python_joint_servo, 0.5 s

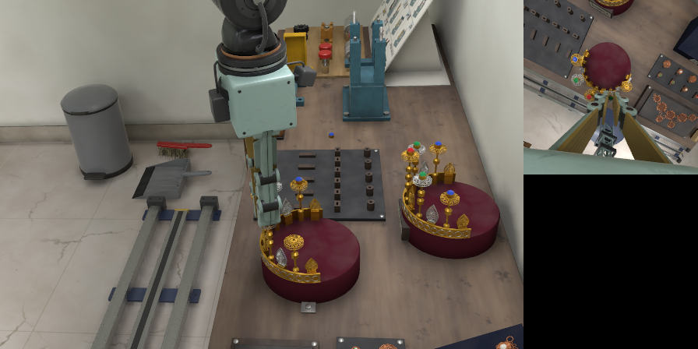R joints -25 36 131 0 13 5, 543 236 168, 0 0 -100, 35 -94 0, 11. Torso joints 229. Camera 657 -476 730, -13 81 -57, 99 11 -8
arm.servo_j([-0.431, 0.630, 2.293, -0.001, 0.219, 0.079])
arm.gripper.move(0.011)
torso.move(0.229)

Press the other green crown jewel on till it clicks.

arm.servo_j([-0.431, 0.628, 2.293, -0.001, 0.220, 0.084])
arm.gripper.move(0.026)
